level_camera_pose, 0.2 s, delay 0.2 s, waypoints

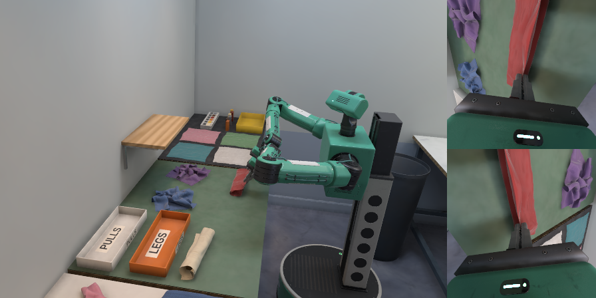R 188 888 1814, -53 84 9, -83 -54 15, 2. L 160 886 1668, -54 84 10, 82 55 -14, 2. Base. Camera 1754, 2 39 92, 100 -5 0
R547722704447584509417446515002 L540722667446584510582555486002 B500500500

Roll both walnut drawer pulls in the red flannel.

R549724703444582509419443515003 L542724667443582511581558486003
